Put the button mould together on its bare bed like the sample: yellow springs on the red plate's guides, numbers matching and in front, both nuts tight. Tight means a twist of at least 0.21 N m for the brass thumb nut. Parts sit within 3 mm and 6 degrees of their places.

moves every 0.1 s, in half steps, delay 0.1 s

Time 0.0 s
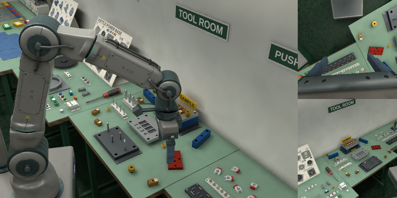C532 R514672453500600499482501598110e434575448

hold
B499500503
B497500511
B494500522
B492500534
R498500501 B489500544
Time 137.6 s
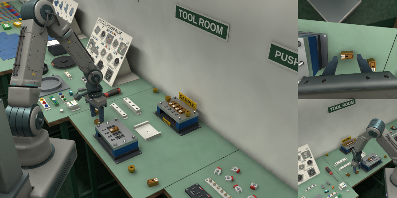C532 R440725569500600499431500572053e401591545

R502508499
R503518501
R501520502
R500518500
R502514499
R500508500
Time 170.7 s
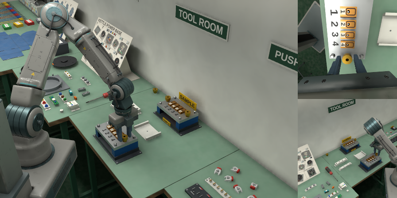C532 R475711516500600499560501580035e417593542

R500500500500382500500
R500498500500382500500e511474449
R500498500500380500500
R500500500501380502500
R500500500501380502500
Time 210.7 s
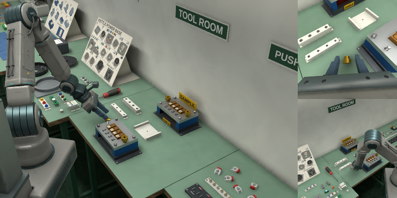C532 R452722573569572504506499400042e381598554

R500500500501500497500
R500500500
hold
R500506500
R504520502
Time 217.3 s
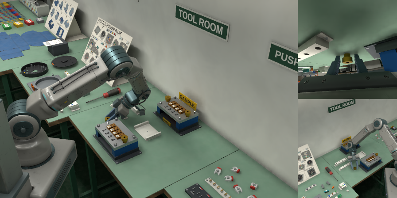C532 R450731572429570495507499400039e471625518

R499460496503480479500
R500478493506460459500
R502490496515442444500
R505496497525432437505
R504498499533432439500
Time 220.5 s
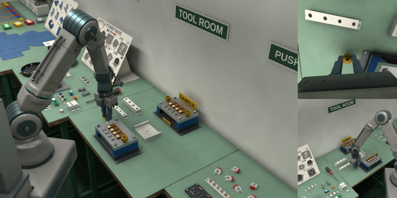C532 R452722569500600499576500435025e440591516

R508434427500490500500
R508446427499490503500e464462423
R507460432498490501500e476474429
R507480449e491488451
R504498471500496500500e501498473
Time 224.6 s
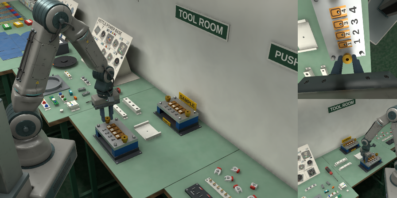C532 R455711548500600501404500473025e423580510

R499502498499622503500
R499502498499622503500
R499502498499620503500
R499502498499620503500
R499502498499622503500
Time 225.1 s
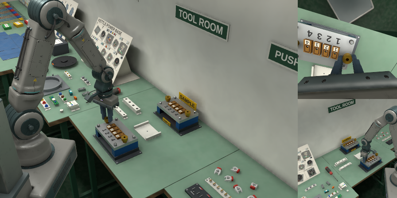C532 R455712548501600500433500575025e418580515

R499502498501622502500e490502517
R500502500501622502500
R500502500501622502500
R500502500500622500500
R500502500500620500500
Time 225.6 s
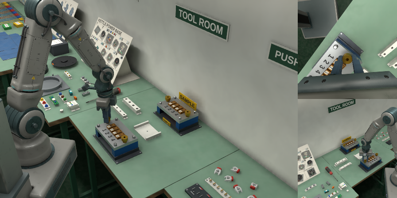C532 R455712548501600499539500592025e413580521

R500502500500620500500
R500502500500614500500
R500502500500572500500
R500502500500526500500
hold
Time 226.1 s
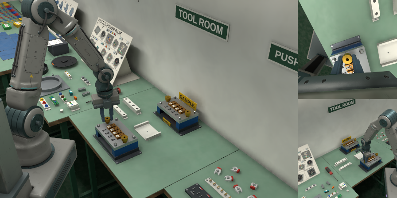C532 R455712548500600499596500530025e410581525

hold
R500502500500500500510
hold
hold
hold
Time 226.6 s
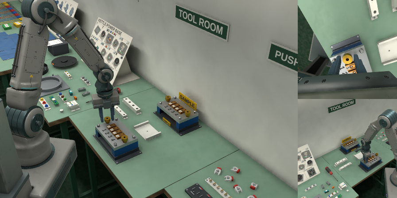C532 R455712548500600499596500529035e410581525

R500500500500474500500
R500500500500426500500
R500500500501392502500
R500500500501382502500
R501498502500380500500
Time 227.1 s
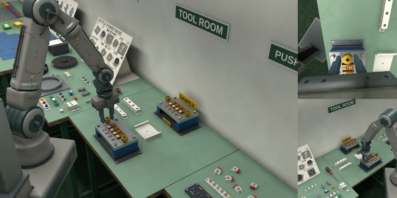C532 R454712548500600499564501577035e413580521

R500498500500380500500
R500500500500380500500e522498473
R500500500500380500500
R500500500501380502500
R500500500501380502500
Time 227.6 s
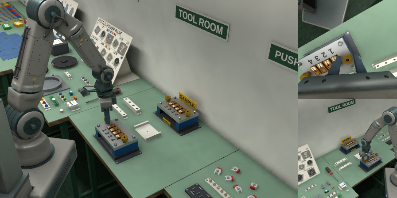C532 R455712548500600500458501591035e419580515

R500500500500380500500
R500498500500382500500
R498500501500382500500
R500500500500380500500
R500500500500380500500
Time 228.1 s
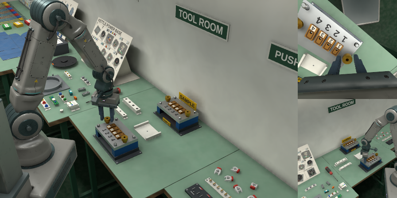C532 R454712548500600500400500502035e423580510

R500500500500380500500
R499500498500380500500
R499500498501380502500
R500500500501382502500
R500500500502382499500
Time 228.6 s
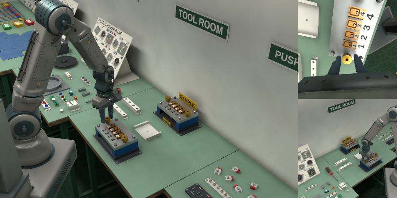C532 R454712548499600499455499411035e429581505

R500500500502380499500
R499500498500380500500
R500500500500380500500e532512469
R500500500500380500500
R502498499500408500465
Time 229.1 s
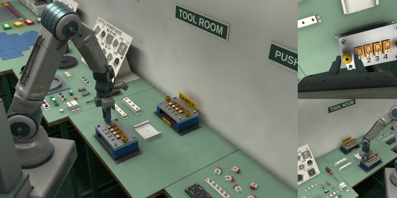C532 R454712548500600499561499421035e436584497

R500500500501456502500
hold
R500500500500500500500
R500500500500528500500
R500502500500576500500
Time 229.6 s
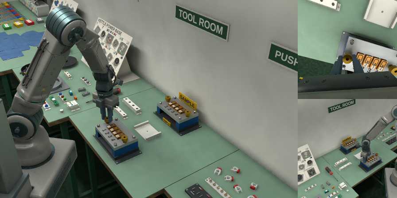C532 R455712548500600499581500442026e437584496

R500502500500608500500
R500502500500618500500
R500502500500620500500
R500502500497620499500
R500502500497620499500
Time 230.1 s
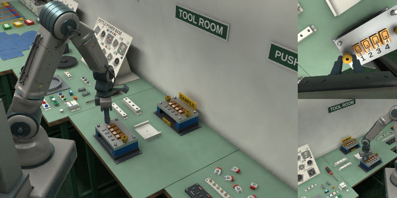C532 R454712548499600500494500400026e430581503

R499502498500620500500
R499502498500620500500
R499502498498620501500
R499502498498620501500
R499502498498620501500
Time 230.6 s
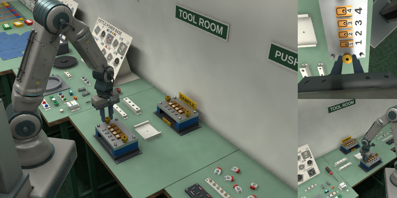C532 R454712548500600500407500463026e423580509

R498502497498620501500
R498502497498620501500
R498502497498620501500
R499502498498620501500
R499502498499620503500
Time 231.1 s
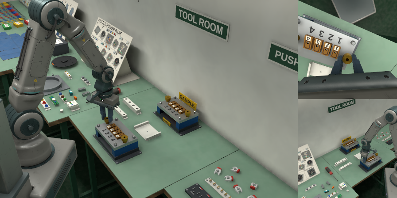C532 R455712548500600500426500567025e418580515

R499502498500620500500
R499502498500620500500e489500515
R499502498500620500500
R497502499500620500500
R497502499500620500500
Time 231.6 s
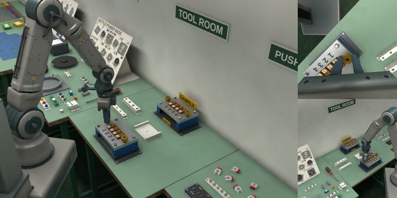C532 R455712548500600499529500596025e414580520

R497502499500620500500
R497502499500620500500
R497502499500592500500
R497502499500544500500
R499502498500512500500
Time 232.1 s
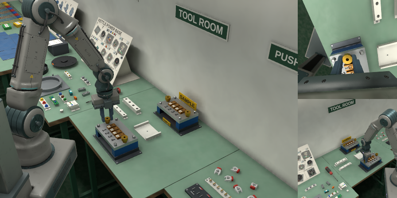C532 R455712548500600499595500530025e410581524

hold
hold
R497502499500498500510
hold
hold
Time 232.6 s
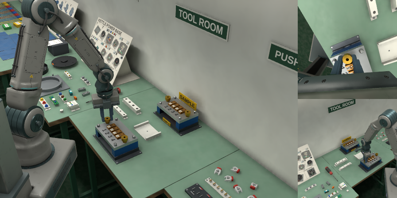C532 R454712548500600499596500528035e410581524

hold
R502500499500472500500
R502500499500426500500
R500498500501392502500
R500498500500380500500
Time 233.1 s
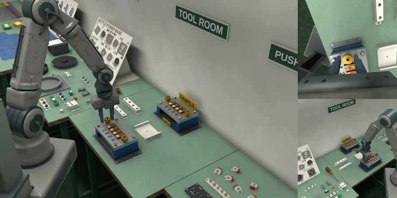C532 R454712548500600499580500560035e412580522

R500500500500380500500
R498500501500380500500
R501500502500380500500
R500500500500380500500
R500500500500380500500
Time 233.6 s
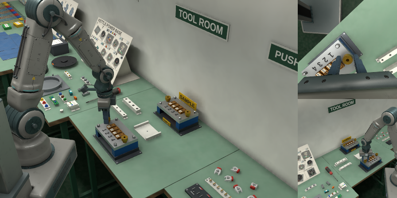C532 R454712548500600499479501598035e417580517

R500500500500380500500
R500500500500382500500
R500500500500382500500e522502475
R500500500501380502500
R502500499501380502500
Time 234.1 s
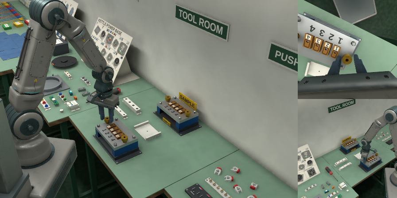C532 R454712548500600500403500524035e422580511

R500500500500380500500
R500500500500380500500
R500500500500380500500
R500500500500382500500
R500500500500382500500
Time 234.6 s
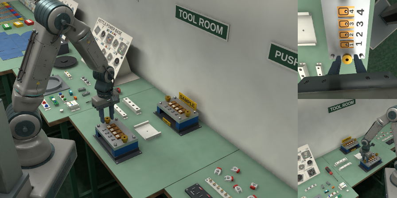C532 R454712548499600499436499423035e428581506

R500500500503380501500
R500500500501380502500
R499500498500380500500
R500500500502380499500
R500500500501380502500
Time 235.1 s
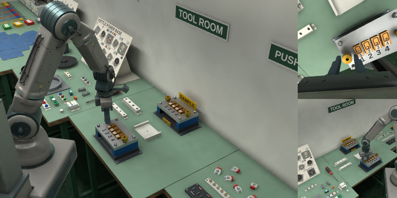C532 R454712548500600499542499409035e434583499

R500500500500408500465
R500500500500456500500
hold
hold
R499500498500528500500
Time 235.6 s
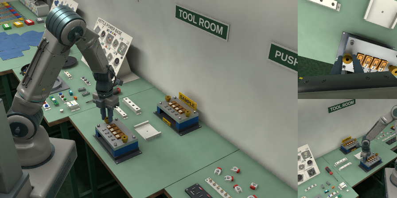C532 R455712548500600499582500443026e437584496

R499500498500574500500
R499500498500608500500
R499500498500620500500
R499500498500622500500
R499500498498622501500
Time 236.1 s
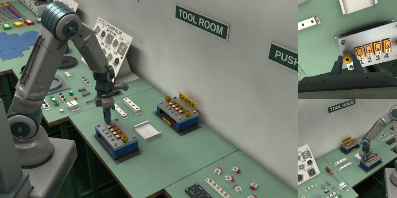C532 R455712548499600500517500401026e431582502

R499500498498622501500
R499500498500622500500
R499500498498622501500
R499500498498622501500
R499500498498622501500
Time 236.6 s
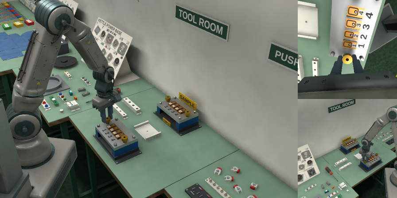C532 R455712548499600500418500443026e425580508

R499500498498620501500
R499500498498620501500e487500516
R499500498498622501500
R499500498498622501500
R499500498498620501500
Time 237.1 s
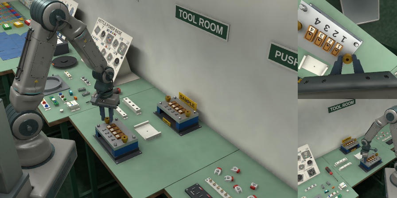C532 R455712548500600500413500549026e420580513

R499500498498620501500
R497500499498620501500
R497500499500620500500
R497500499500622500500
R497500499500622500500
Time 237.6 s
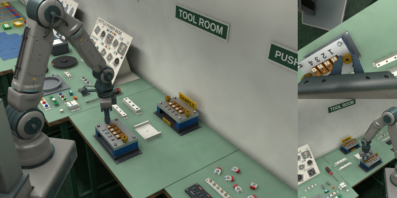C532 R455712548500600499506500600026e415580519

R497500499500620500500
R497500499500620500500
R497500499500620500500
R497500499500594500500
R497500499500546500500
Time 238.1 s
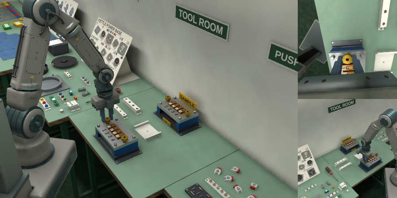C532 R455712548500600499592500540026e410581525

hold
hold
R497500499500500500510
R497500499500500500509
hold
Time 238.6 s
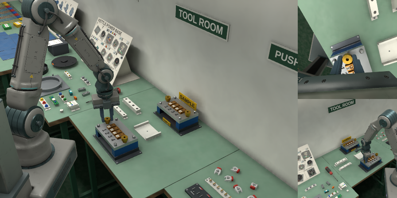C532 R454712548500600499596500529036e410581525

hold
R500500500500492500500
R500500500500450500500
R502500499501406502500
R502500499501384502500
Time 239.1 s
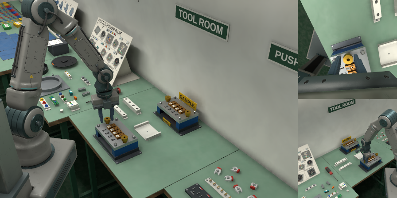C532 R454712548500600499586500552035e412581523

R500500500500380500500
R498500501500380500500e522496475
R501500502500380500500
R503500501500380500500
R500500500500380500500
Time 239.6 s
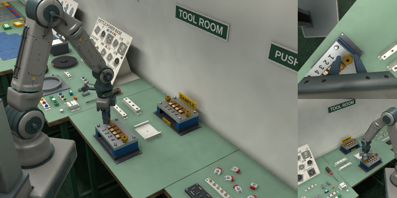C532 R454712548500600499491501600035e417580517

R500498500501382502500
R500498500501382502500
R500500500500380500500
R500500500500380500500
R500500500500380500500
